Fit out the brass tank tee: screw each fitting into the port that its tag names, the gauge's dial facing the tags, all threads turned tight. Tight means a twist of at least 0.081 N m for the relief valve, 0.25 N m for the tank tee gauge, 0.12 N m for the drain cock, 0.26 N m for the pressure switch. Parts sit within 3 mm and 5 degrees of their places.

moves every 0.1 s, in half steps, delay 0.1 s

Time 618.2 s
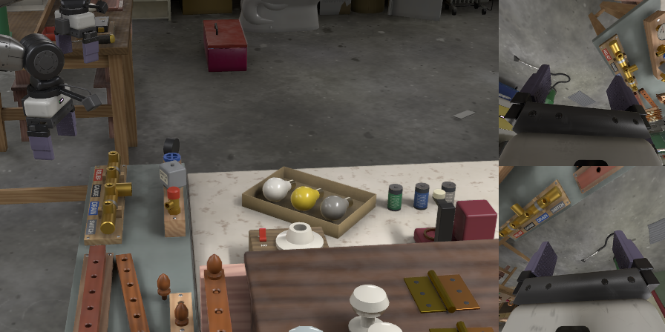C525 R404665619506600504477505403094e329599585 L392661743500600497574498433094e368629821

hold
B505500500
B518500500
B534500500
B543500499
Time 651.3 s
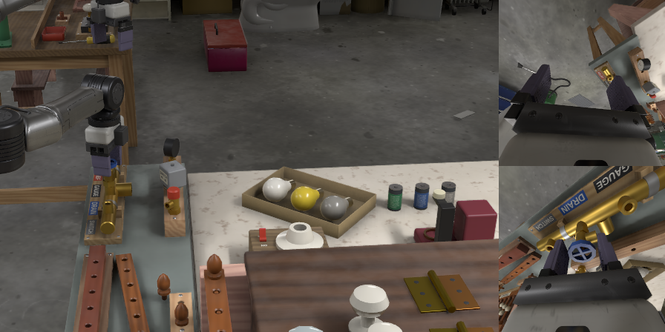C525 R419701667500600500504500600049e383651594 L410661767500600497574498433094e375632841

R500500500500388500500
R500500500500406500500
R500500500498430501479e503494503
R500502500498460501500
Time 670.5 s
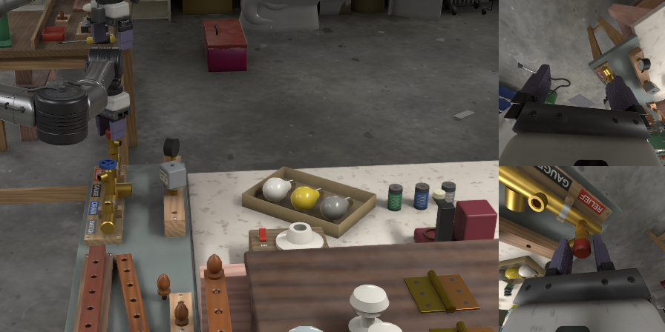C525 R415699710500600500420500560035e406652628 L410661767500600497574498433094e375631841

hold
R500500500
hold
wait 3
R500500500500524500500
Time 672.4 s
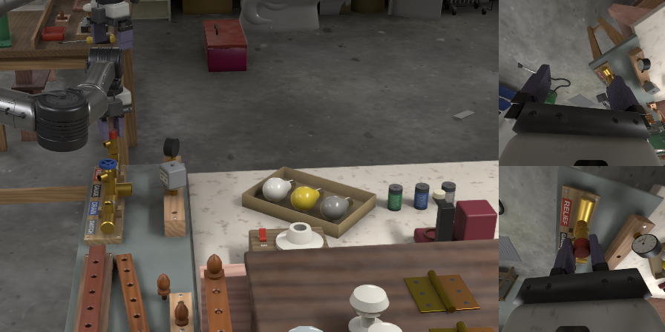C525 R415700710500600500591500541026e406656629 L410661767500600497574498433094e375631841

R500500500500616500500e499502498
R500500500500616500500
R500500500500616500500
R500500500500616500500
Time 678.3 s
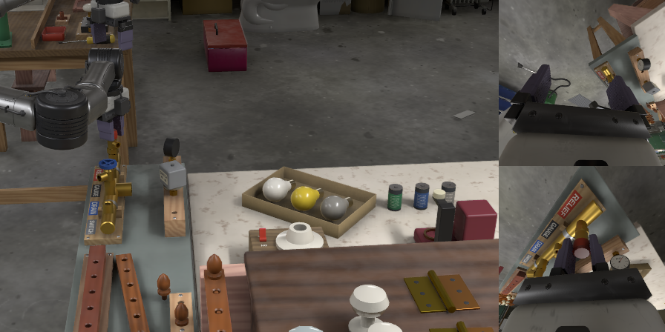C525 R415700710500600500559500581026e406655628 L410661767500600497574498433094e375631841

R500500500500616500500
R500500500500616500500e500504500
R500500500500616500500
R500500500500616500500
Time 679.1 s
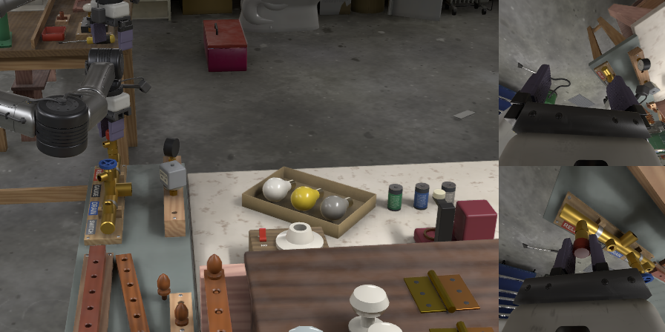C525 R415700710500600500562500421026e405659629 L410661767500600497574498433094e375631841

R500500500500616500500
R500500500500616500500
R500500500500616500500
R500500500500616500500
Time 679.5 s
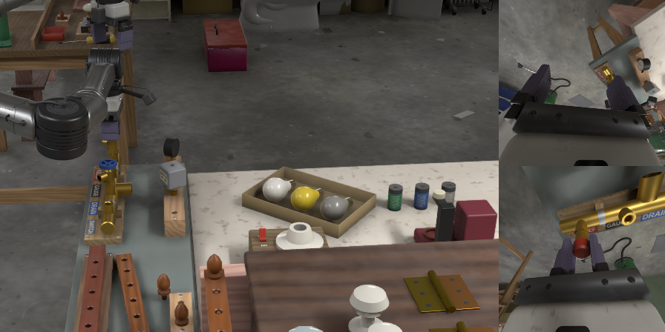C525 R415700710500600500480500402026e405661629 L410661767500600497574498433094e375631841

R500500500500616500500
R500500500500616500500
R500500500500608500510
R500500500500568500500
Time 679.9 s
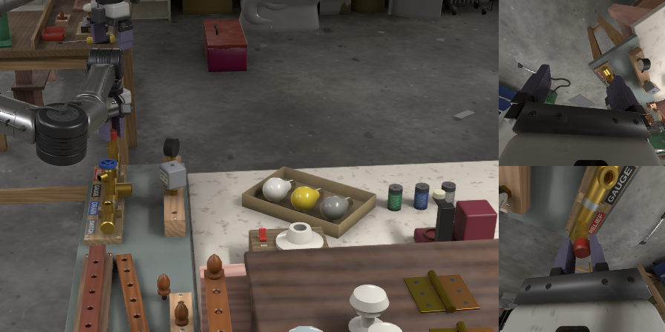C525 R415700710499600500418500443026e405663629 L410661767500600497574498433094e375631841

R500500500499526498500
R500500500500506500500
hold
R500500500500500500500
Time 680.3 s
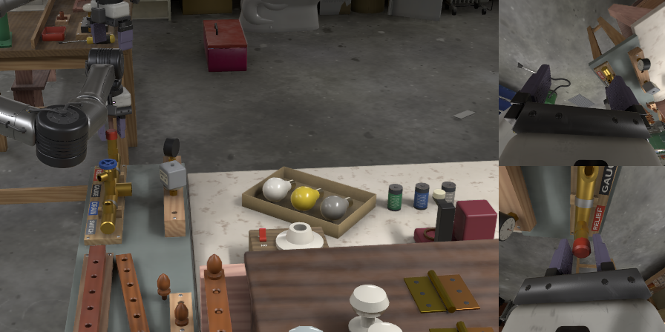C525 R415700710500600500408500462036e405664629 L410661767500600497574498433094e375631841

hold
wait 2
R500500500500476500500
R500500500500448500500
R502500499500418500500
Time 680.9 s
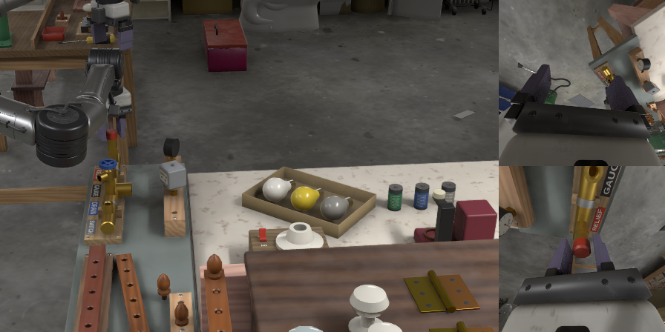C525 R415700710500600500413500450036e405664629 L410661767500600497574498433094e375631841

R502500499500396500500e502482495
R500500500500386500500
R500500500500384500500
R500498500500384500500
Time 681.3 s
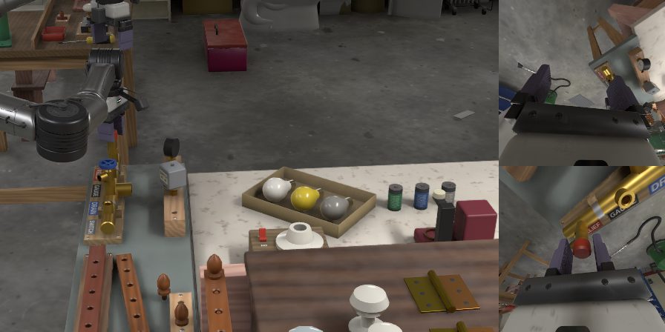C525 R415700710500600500473500404036e405661629 L410661767500600497574498433094e375631841

R500500500500384500500
R500500500500384500500
R500500500500384500500
R500500500500384500500
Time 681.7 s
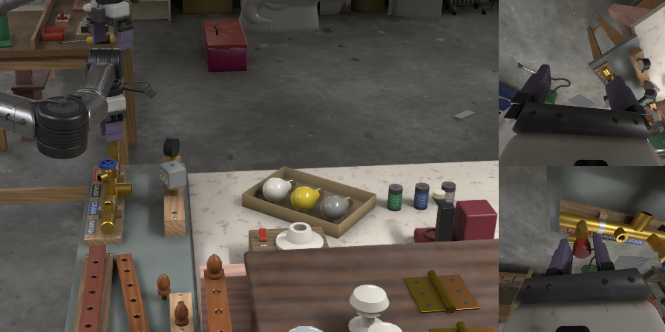C525 R415700710500600500565500424036e405659629 L410661767500600497574498433094e375631841

R500500500500384500500
R500500500500384500500
R500500500500384500500e501484497
R500500500500384500500
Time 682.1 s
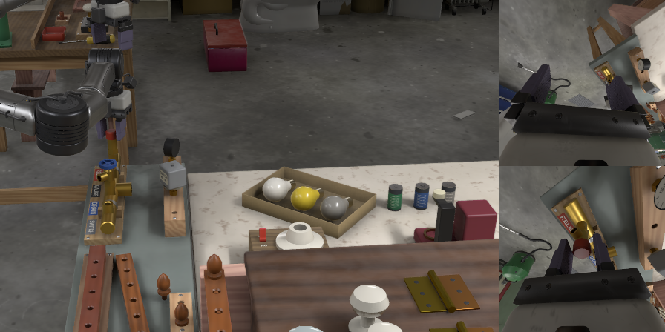C525 R415700710500600500600500500036e406657629 L410661767500600497574498433094e375631841

R500498500500384500500
R499500498500384500500
R500500500500384500500
R500500500500384500500
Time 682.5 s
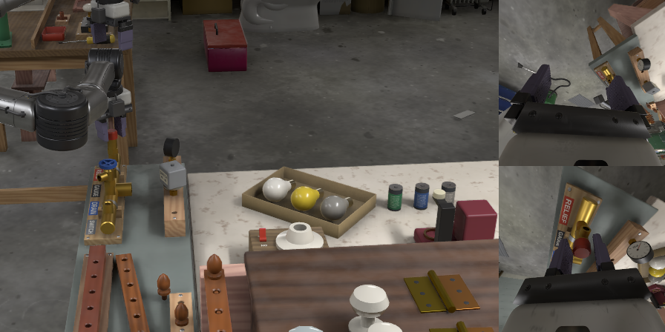C525 R415700710500600500572500569036e406655628 L410661767500600497574498433094e375631841

R500500500500384500500
R500500500500384500500
R500500500498384501500
R500500500498384501500
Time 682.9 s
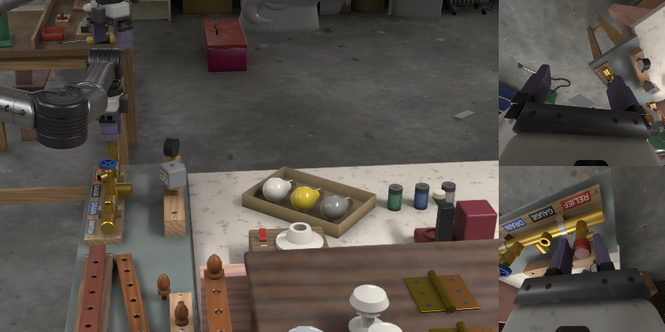C525 R415700710500600500483500598036e406654628 L410661767500600497574498433094e375631841

R500500500500388500500e501486497
R500500500500406500500
R500500500500432500479
R501498502500462500500
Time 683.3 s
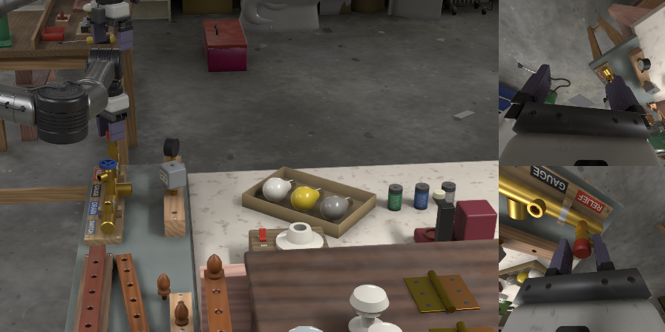C525 R415700710500600500427500568036e406652628 L410661767500600497574498433094e375632841

R500500500500484500500
hold
hold
hold
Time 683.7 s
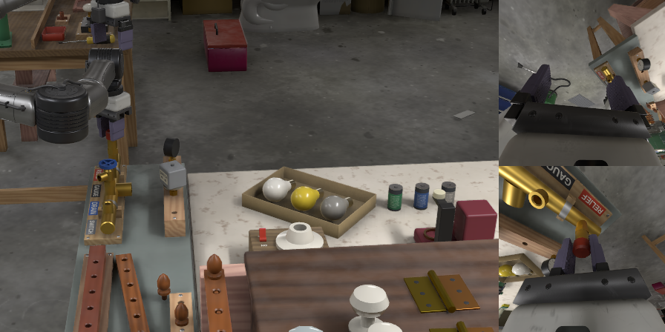C525 R415700710500600500419500559026e406652629 L410661767500600497574498433094e375631841

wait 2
R500500500500544500500
R500500500500590500500
R500500500500608500500
R500500500500610500500
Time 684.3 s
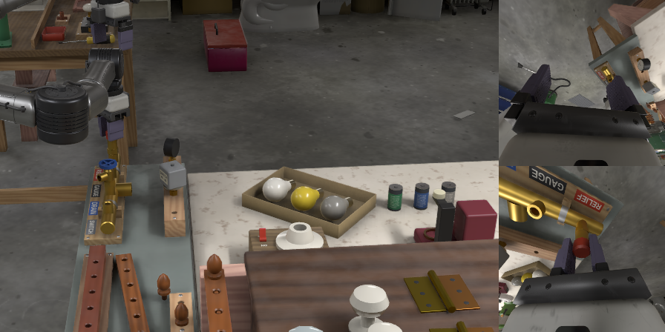C525 R415700710500600500442500582026e406652629 L410661767500600497574498433094e375632841

R500500500500610500500
R500500500500612500500
R500502500500612500500
R500502500500612500500
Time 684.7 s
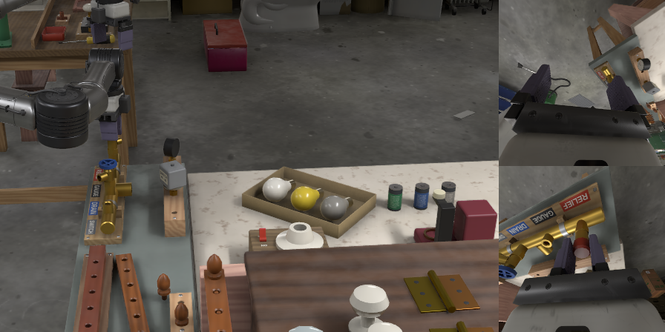C525 R415700710500600500532500595026e406655629 L410661767500600497574498433094e375631841

R500502500500612500500e499500498
R500502500500610500500
R500502500500610500500
R500502500499612498500
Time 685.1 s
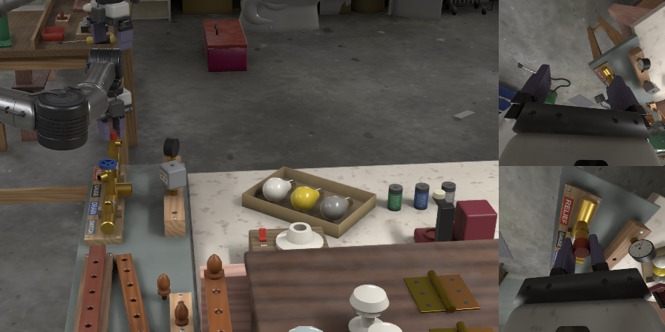C525 R415700710500600500591500540026e406656628 L410661767500600497574498433094e375631841

R500502500500612500500
R500502500500612500500
R500502500499612498500
R500502500500610500500
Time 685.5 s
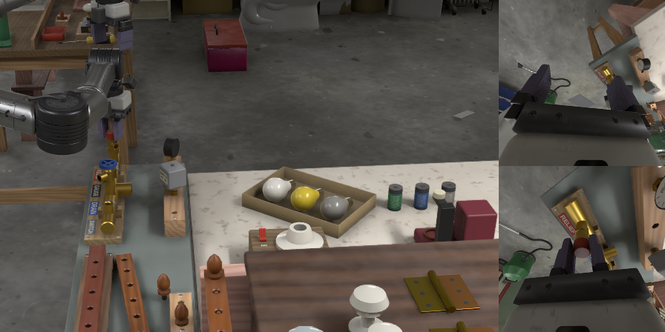C525 R415700710500600500591500459026e405658629 L410661767500600497574498433094e375631841

R500502500500610500500
R500502500500612500500
R500502500500612500500e500504504
R500502500500610500500
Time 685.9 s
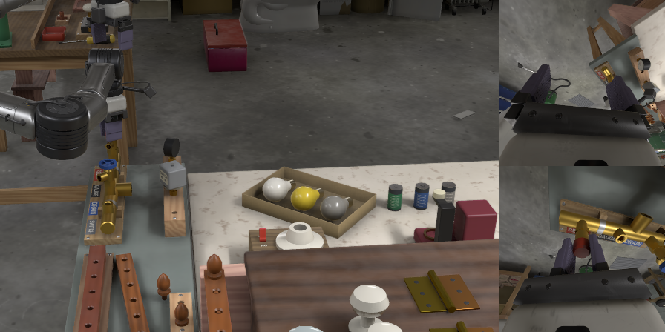C525 R415700710500600500530500405026e405660629 L410661767500600497574498433094e375631841

R500502500500610500500
R500502500500604500500
R500502500500582500500
R500502500500558500500
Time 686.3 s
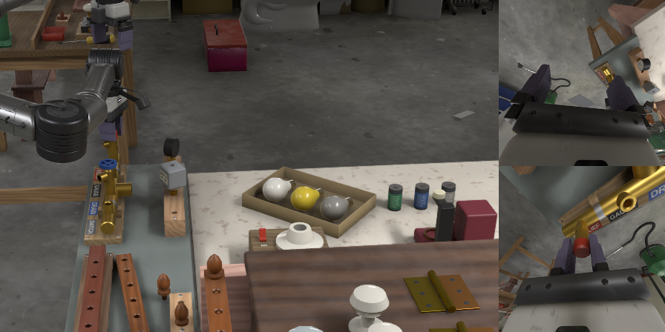C525 R415700710500600500455500411026e405662629 L410661767500600497574498433094e375631841

R500502500500538500500
R500502500500528500500
R500502500500520500500
R500500500500518500500
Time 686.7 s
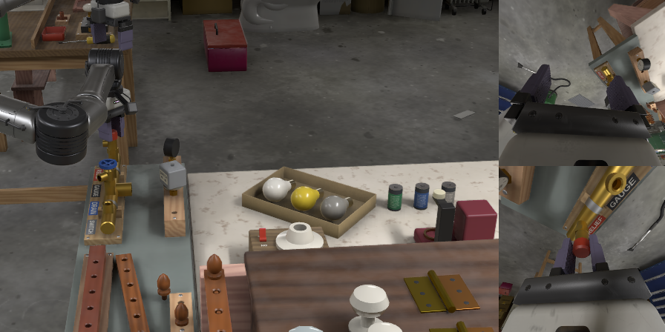C525 R415700710500600500434500425026e405663629 L410661767500600497574498433094e375631841

hold
R500500500500508500500
hold
hold
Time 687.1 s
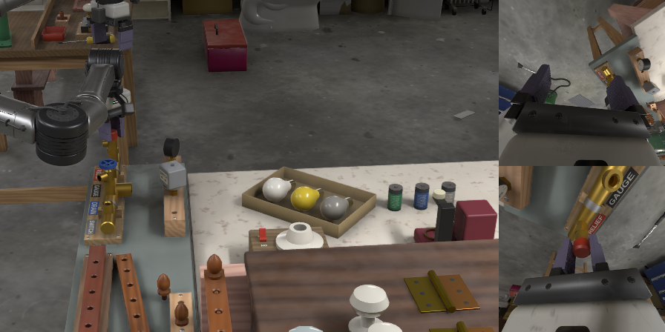C525 R415700710500600500430500429027e405663629 L410661767500600497574498433094e375631841

R500500500500504500510
hold
hold
hold
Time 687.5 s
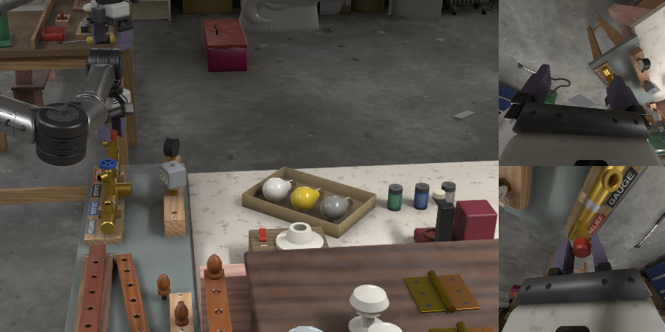C525 R415700710500600500429500430037e405663629 L410661767500600497574498433094e375631841

hold
hold
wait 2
R500494500
R500488500500498500500
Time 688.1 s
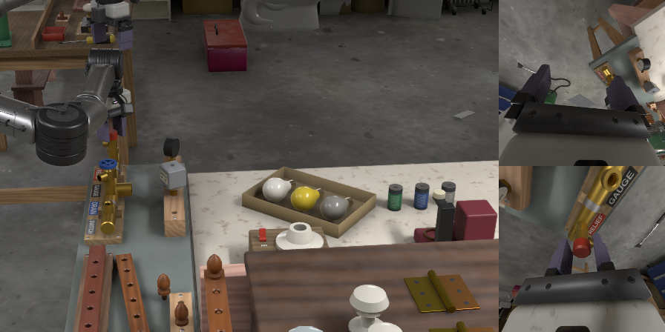C525 R415700710500600500428500430037e405663629 L410661767500600497574498433094e375631841

R500482500500484500500
R502476499500464500500
R507474502500434500500
R513476501500408500526
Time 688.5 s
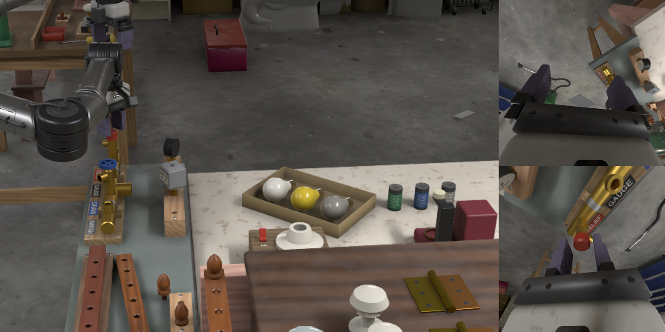C525 R415696710500600500443500418037e405661629 L410661767500600497574498433094e375631841

R524480502500394500500
R536484504500390500500
R547490506500390500500
R555496505500390500500
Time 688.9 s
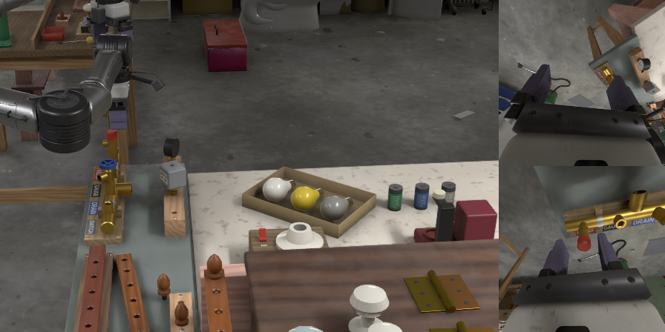C525 R423692711500600500529500404059e407656631 L410661767500600497574498433094e375631841

R560498505500390500500
R562500507499388498500
R562502507499390498500
R560504505500390500500
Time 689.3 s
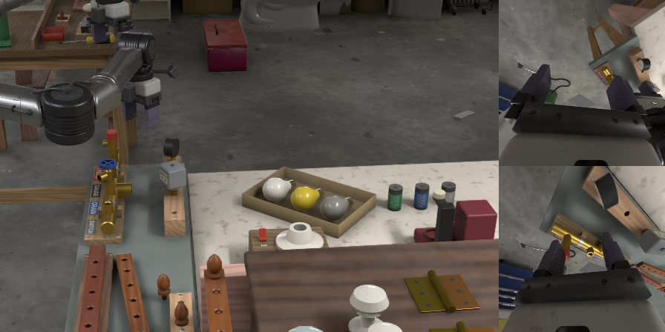C525 R436692712500600500590500456063e408654636 L410661767500600498574498433094e375631841

R553508506500390500500
R549512505502388499500
R540518504502388499500
R530520501500390500500
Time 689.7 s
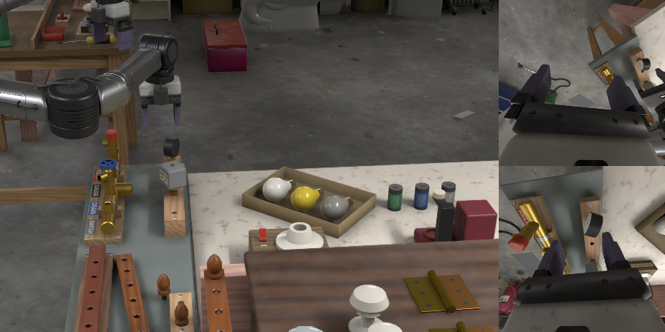C525 R446694713500600500596500527063e409653640 L410661767500600498574498433094e375631841

R520522503500390500500
R513520501499396498500
R506516500499420498500
R502510499500446500500
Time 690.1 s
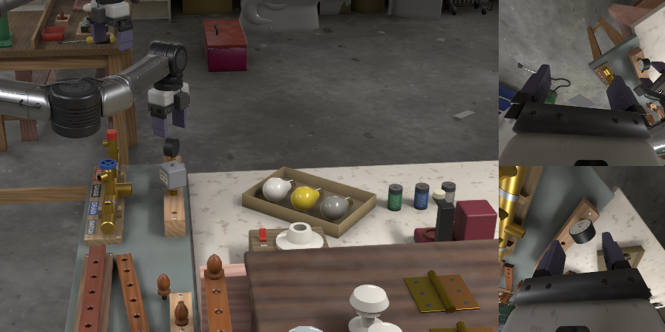C525 R450698714500600500544500590063e410654642 L410661767500600497574498433094e375631841

R500504500500474500500
R500500500500492500500
R500500500
hold
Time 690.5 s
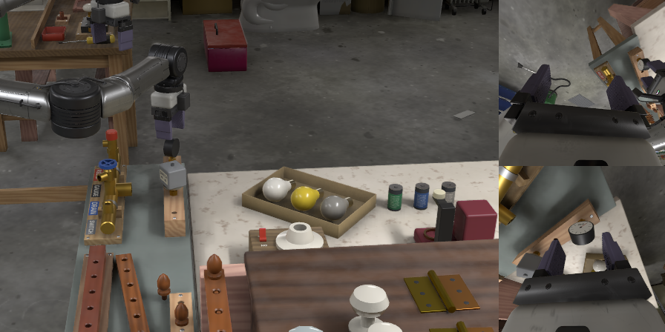C525 R450699714500600500533500594063e410654642 L410661767500600497574498433094e375631841

hold
R500516500500500500500
R500532500500498500500
R500540500
R500540500
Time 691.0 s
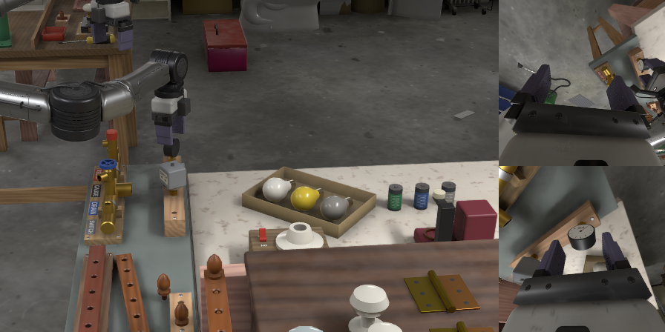C525 R450705714500600500532500595063e410657642 L410661767500600497574498433094e375631841

R500536500
R500530500500500500473
R500520500
R500510500
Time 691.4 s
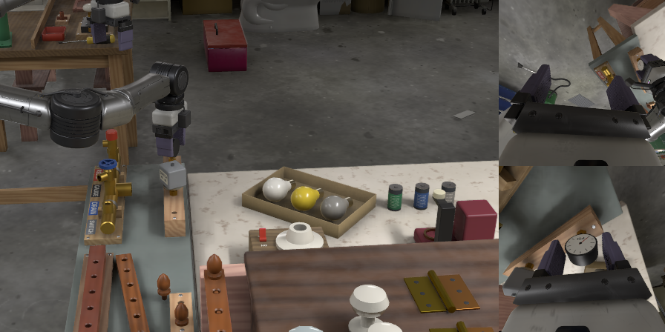C525 R450711714500600500532500595062e409661643 L410661767500600497574498433094e375631841

hold
hold
hold
hold
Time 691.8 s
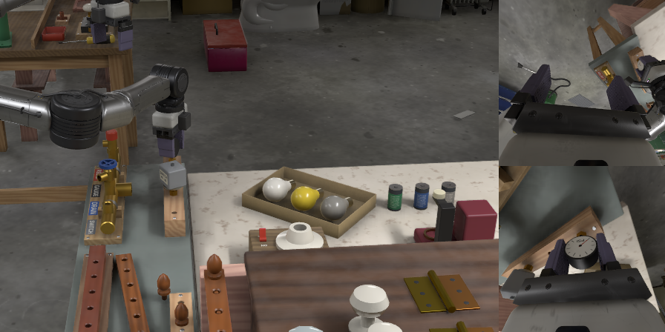C525 R450712714500600500532500595046e409661643 L410661767500600497574498433094e375631841

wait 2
R500482500500496500500
R497464499500490500500
R488440490500472500500
R470424477500450500500
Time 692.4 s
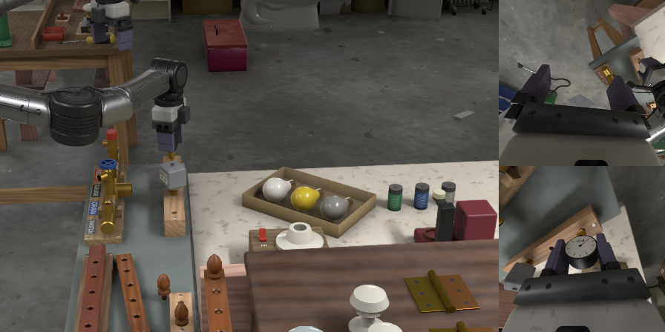C525 R449706713500600500527500596046e409659642 L410661767500600497574498433094e375631841

R445428456500434500500
R423448441500426500500
R408472432499422503500
R405490429499420503500
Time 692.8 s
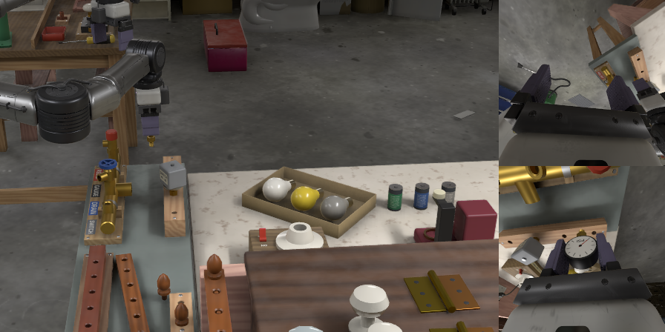C525 R434692701501600500469500595046e405651625 L410661767500600497574498433094e375631841

R416500435499422503500
R431506447498426501500e466494438
R452510464500442500500
R471512479501462502500
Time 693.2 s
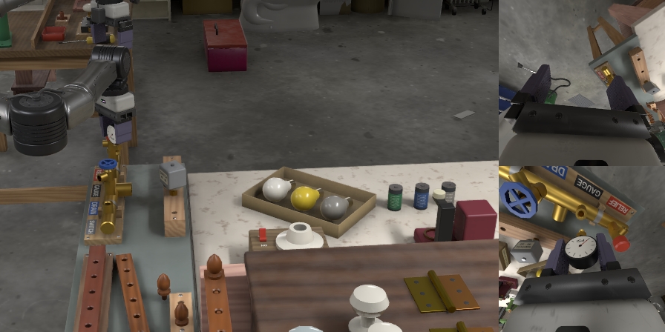C525 R420693691501600500428501570046e398650613 L410661767500600497574498433094e375631841

R486508492501480502500
hold
hold
hold
hold
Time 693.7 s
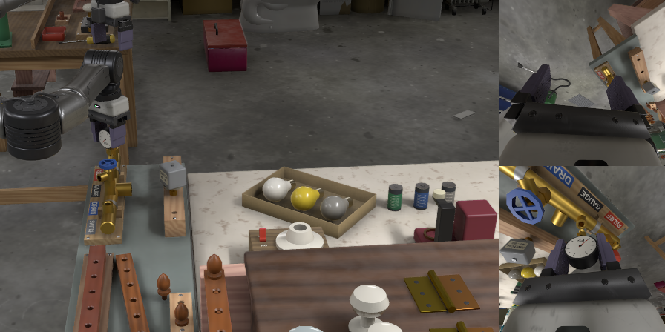C525 R417694689500600500420500560046e396651609 L410661767500600497574498433094e375631841

R500510500
R500520500
R499524498
R499524498
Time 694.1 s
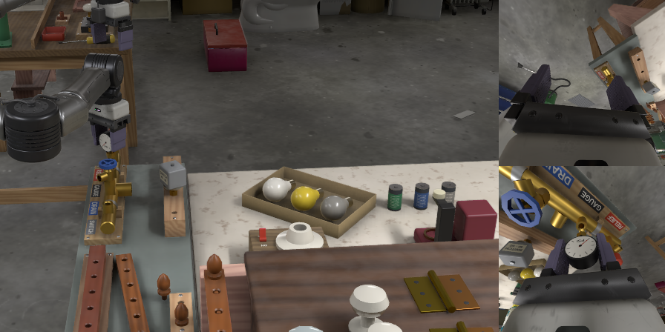C525 R417698689500600501420500560046e396653609 L410661767500600497574498433094e375631841

R500522500
R500518500
R500516500
R500516500
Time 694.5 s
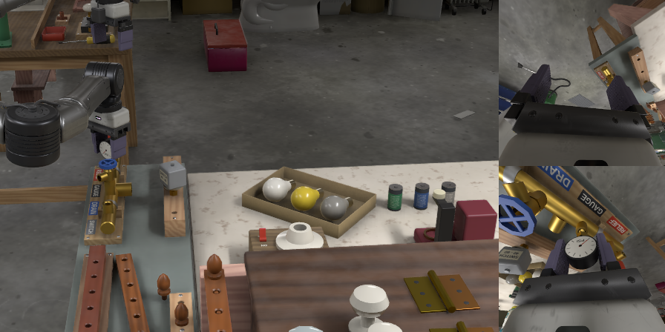C525 R417702689500600501420500560046e396655609 L410661767500600497574498433094e375631841

hold
R500504500
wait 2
R500504500500528500500
R500504500500558500500
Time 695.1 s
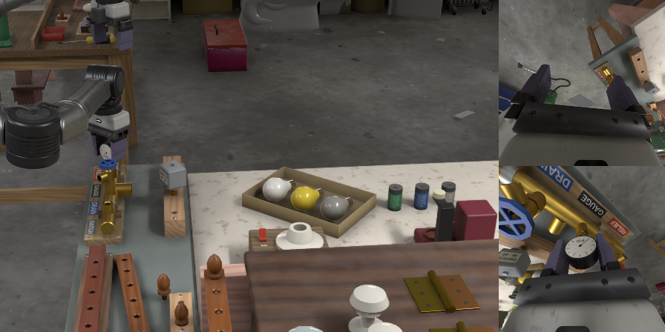C525 R417703689500600500422500562046e396656609 L410661767500600497574498433094e375631841

R500504500500586500500
R500504500500606500500
R500504500500616500500
R500502500500618500500e499502498
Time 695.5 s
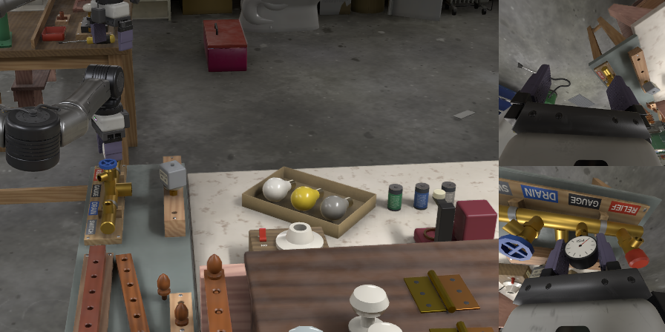C525 R417703689500600500467500594046e396657609 L410661767500600497574498433094e375631841

R500502500500618500500
R500502500500618500500
R500502500500618500500
R500502500500618500500
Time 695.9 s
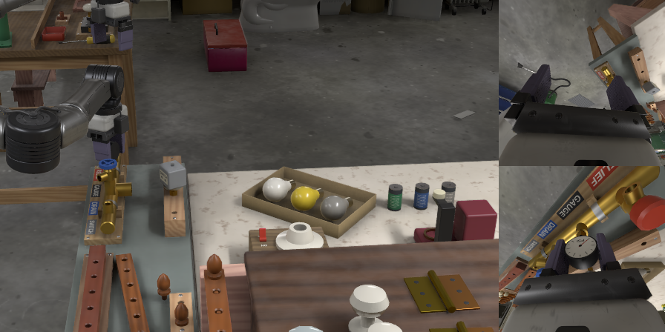C525 R417703689500600500561500579046e396659610 L410661767500600497574498433094e375631841

R500502500500616500500
R500502500500616500500
R500500500500616500500e499502498
R500500500500616500500
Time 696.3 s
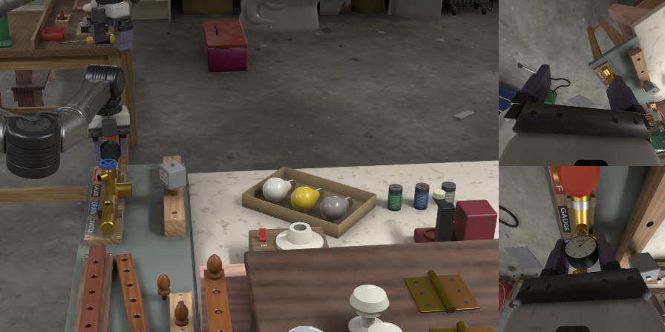C525 R417703689500600500600500504046e395661610 L410661767500600497574498433094e375631841

R500500500500616500500
R500500500500616500500
R500500500500616500500
R500500500500614500500
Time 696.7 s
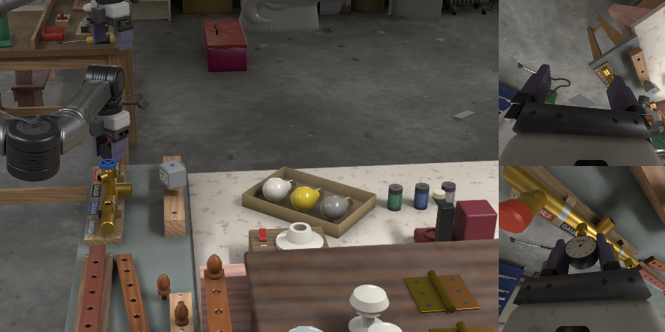C525 R417703689500600500568500426046e395663610 L410661767500600497574498433094e375631841

R500500500500596500500
R500500500500572500514
R500500500500542500500
R500500500500518500500
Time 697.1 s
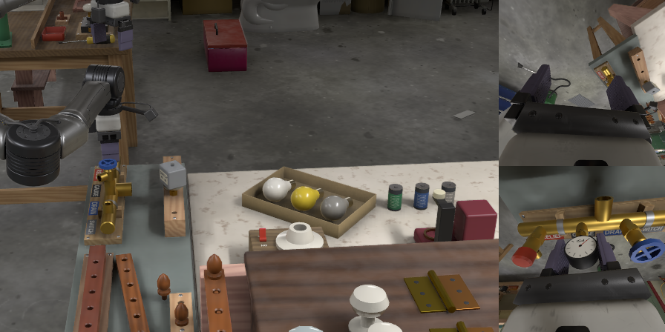C525 R417703689500600500510500401046e395665610 L410661767500600497574498433094e375631841

hold
hold
hold
hold
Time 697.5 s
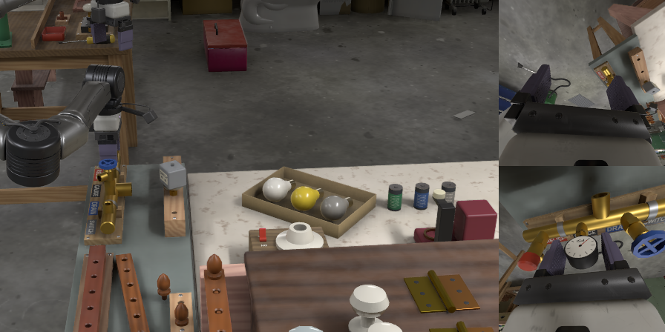C525 R417703689500600500506500400060e395665610 L410661767500600497574498433094e375631841

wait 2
R500500500500472500500
R500500500500440500500
R500500500500414500500e501486497
R500500500500396500500
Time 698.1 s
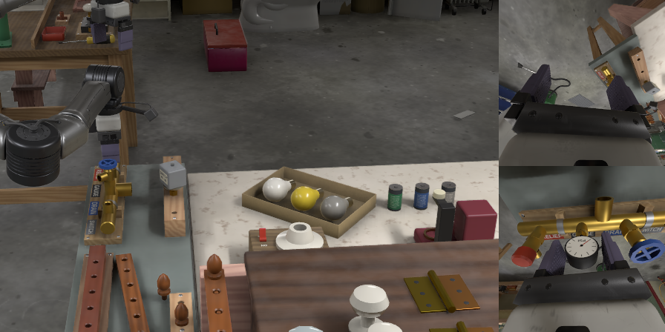C525 R417703689500600500535500406060e395664610 L410661767500600497574498433094e375631841

R500500500500386500500
R500500500500384500500
R500500500500384500500
R500500500500384500500
